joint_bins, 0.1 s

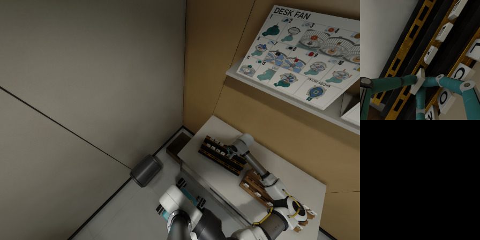R joints 73 30 -82 106 76 -93 66, 548 -53 123, 0 0 -100, 99 15 0, 3, tips 0 -11 198, 3 5 197, -5 4 197. Torso joints 434. Base. Camera 36 41 1127, 41 37 -83, 67 -74 0

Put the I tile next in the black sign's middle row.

128 127 127 127 128 128 125 56 128 128 128 128 128 128 128 128 128 128 128 128 128
